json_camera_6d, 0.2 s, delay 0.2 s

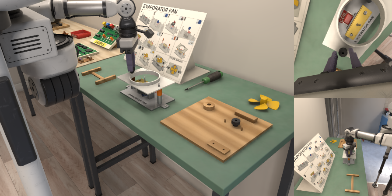R -61 -124 1038, 6 87 49, -14 49 -86, 33. Base. Camera 483, -6 -87 -48
{"arm": {"position": [-0.061, -0.124, 1.038], "rotation": [0.988, 0.019, -0.155, -0.144, 0.490, -0.860], "gripper": 0.033}, "base": [0.000, 0.000, 0.000]}

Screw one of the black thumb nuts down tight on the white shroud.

{"arm": {"position": [-0.060, -0.125, 1.038], "rotation": [0.707, -0.377, 0.598, 0.705, 0.309, -0.638], "gripper": 0.033}, "base": [0.000, 0.000, 0.000]}
